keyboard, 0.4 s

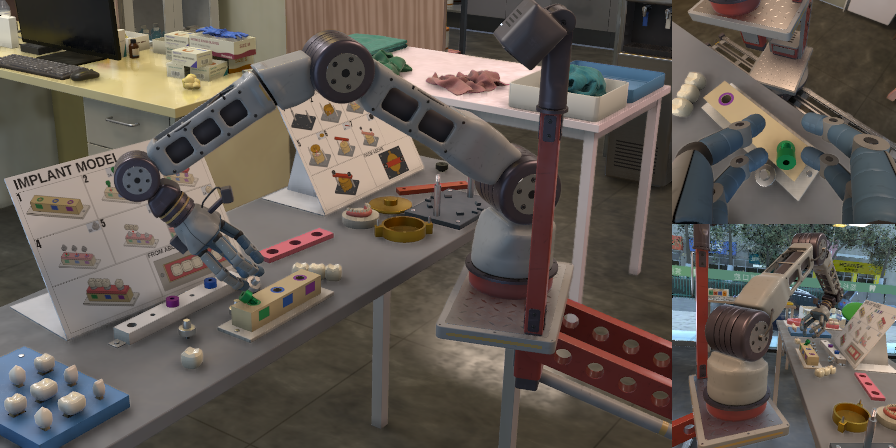R -150 720 1582, 71 70 6, 7 1 -100, 33, tips 18 -24 147, 18 24 146, -18 24 146, -18 -24 146. Base. Camera 826, 0 37 93, 100 0 0

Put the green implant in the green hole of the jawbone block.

> d1 f17 s1 x1
